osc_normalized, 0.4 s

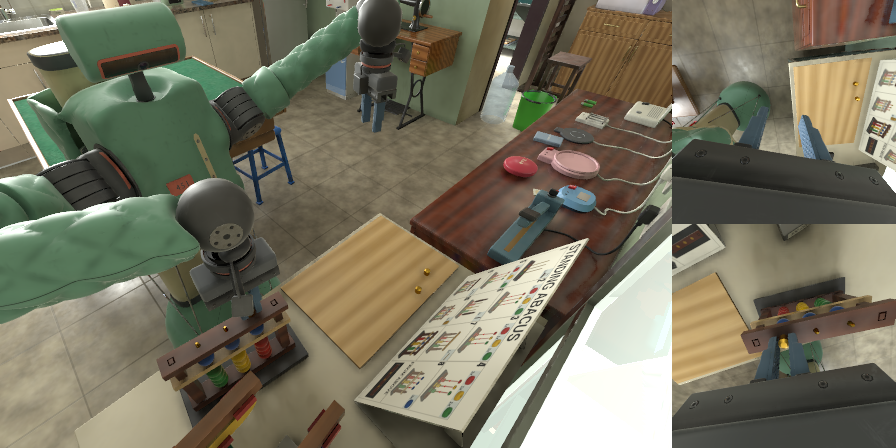R 596 -210 205, 0 0 -100, -32 -95 0, 14. L 527 281 312, 0 0 -100, 86 -50 0, 44. Camera 876 -355 675, -41 58 -70, 81 58 0

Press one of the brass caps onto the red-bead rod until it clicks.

[-0.003, 0.003, -0.072, 0.000, 0.000, 0.000, 1.00, -0.003, -0.001, 0.002, 0.000, 0.000, 0.000, 0.20]
